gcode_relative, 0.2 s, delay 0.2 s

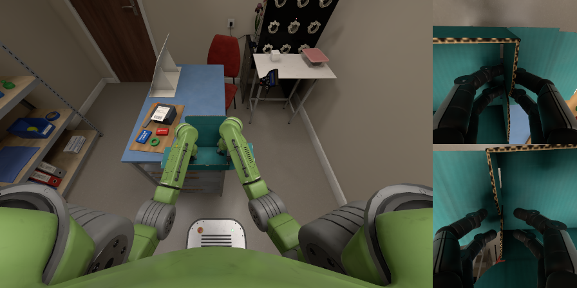R 494 -56 888, 18 0 -98, 2 100 0, 37, tips 18 -33 148, 18 21 147, -18 21 146, -18 -21 146. L 475 155 860, 11 14 -98, 0 99 14, 0, tips 18 6 147, 18 -7 146, -18 -8 146, -18 6 146. Base. Head 0 57. Camera 102 0 1570, 54 0 -84, 0 -100 0

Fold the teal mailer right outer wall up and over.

T1 G91 G1 X-9.0 Y-26.3 Z18.8 A3.6 B3.9 C-0.2 S64.2
T1 M100 (thumb) 0.0 -7.4 -0.1
T1 M100 (index) 0.0 11.2 0.1
T1 M100 (middle) 0.0 11.0 0.1
T1 M100 (ring) 0.0 -11.2 -0.1
